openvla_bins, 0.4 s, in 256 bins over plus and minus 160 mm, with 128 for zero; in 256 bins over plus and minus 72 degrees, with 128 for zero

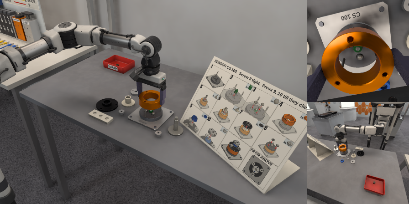R -10 -18 1085, 0 82 57, -84 -31 45, 99. Base. Camera 693, 0 -82 -57

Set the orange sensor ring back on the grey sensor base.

128 151 144 128 128 128 206 128 128 128
